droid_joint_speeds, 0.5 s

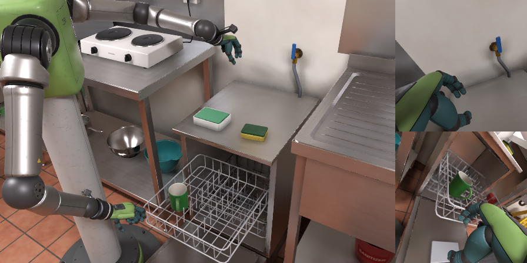R joints -13 37 -66 79 -77 -34 114, 186 -183 358, 16 2 -99, 92 37 15, 64, tips 15 7 124, 24 87 125, 6 86 125, -10 40 66, -21 39 59. L joints 71 30 -81 82 23 -88 112, 704 212 803, 33 0 -94, -57 -80 -20, 35, tips 15 -22 124, 23 -71 125, 6 -72 125, -10 -40 66, -22 -39 60. Camera 346 -1115 1361, 11 82 -56, 98 -17 -7

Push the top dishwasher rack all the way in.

[0.05, -0.11, -0.03, -0.24, -0.18, 0.02, 0.22, 0.33, 0.000, 0.000, 0.000, 0.000, 0.000, 0.000, 0.000, 0.000, 0.000, 0.000, 0.000, 0.000, 0.000, 0.000, 0.000, 0.00, 0.00, 0.00, 0.00, 0.00, 0.00, 0.00, 0.64, 0.000, 0.000, 0.000, 0.000, 0.000, 0.000, 0.000, 0.000, 0.000, 0.000, 0.000, 0.000, 0.000, 0.000, 0.000]
